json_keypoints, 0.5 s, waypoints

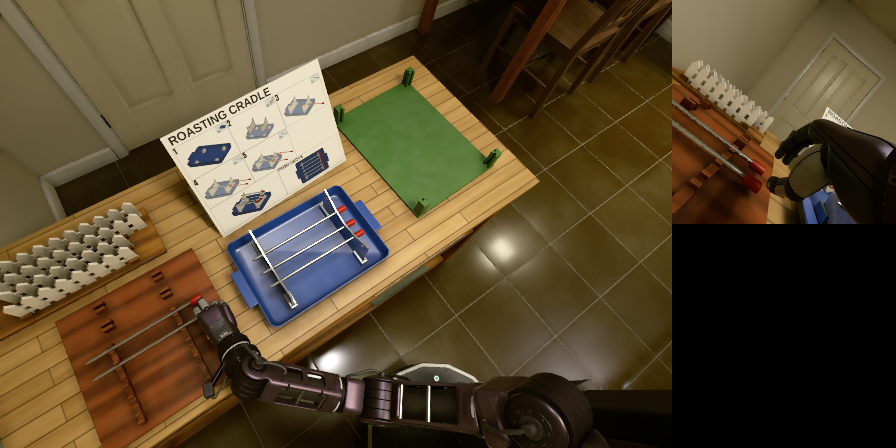R 542 -533 864, 22 -52 -83, 21 -80 56, 22, tips 12 22 104, 20 56 105, 5 57 105, -8 34 56, -18 33 50. Base. Camera 375 -308 1695, -20 -37 -91, -94 35 6
{"arm": {"points": [515.2, -470.9, 963.3, 537.8, -516.0, 852.4, 546.5, -550.0, 876.0], "thumb": [12.4, 21.8, 104.3], "index": [19.8, 56.2, 105.4], "middle": [5.4, 57.1, 105.2], "ring": [-8.2, 33.8, 55.5], "little": [-17.7, 33.2, 50.2]}, "base": [0.0, 0.0, 0.000]}

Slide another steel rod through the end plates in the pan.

{"arm": {"points": [536.4, -468.4, 951.7, 559.0, -510.1, 839.5, 568.0, -544.5, 862.0], "thumb": [12.5, 22.0, 104.3], "index": [19.7, 56.3, 105.4], "middle": [5.4, 57.0, 105.2], "ring": [-8.3, 33.4, 55.3], "little": [-17.5, 33.3, 50.3]}}
